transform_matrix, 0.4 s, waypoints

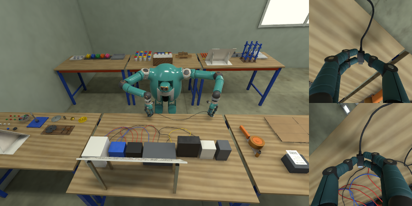R 455 -165 942, 2 0 -100, 58 81 1, 11, tips 0 -15 143, 12 14 146, -12 13 146. L 441 461 940, 5 2 -100, -56 83 -1, 12, tips 0 16 145, 12 -14 146, -12 -13 146. Base. Camera 1531 0 1966, -78 -8 -63, -6 100 -4
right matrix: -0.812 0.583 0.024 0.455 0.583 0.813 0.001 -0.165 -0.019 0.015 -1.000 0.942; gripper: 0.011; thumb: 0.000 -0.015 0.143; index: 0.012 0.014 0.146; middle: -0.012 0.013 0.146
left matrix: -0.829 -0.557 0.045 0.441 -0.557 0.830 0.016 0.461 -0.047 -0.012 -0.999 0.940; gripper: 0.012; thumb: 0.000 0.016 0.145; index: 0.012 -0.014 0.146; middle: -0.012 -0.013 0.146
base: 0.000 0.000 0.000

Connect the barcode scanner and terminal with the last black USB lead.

right matrix: -0.947 0.320 0.018 0.447 0.320 0.947 0.014 -0.161 -0.012 0.019 -1.000 0.943; gripper: 0.000; thumb: 0.000 0.018 0.122; index: 0.012 -0.015 0.131; middle: -0.012 -0.016 0.130
left matrix: -0.953 -0.297 0.062 0.439 -0.297 0.955 0.002 0.422 -0.060 -0.016 -0.998 0.942; gripper: 0.001; thumb: 0.000 -0.005 0.135; index: 0.012 0.001 0.140; middle: -0.012 0.003 0.139
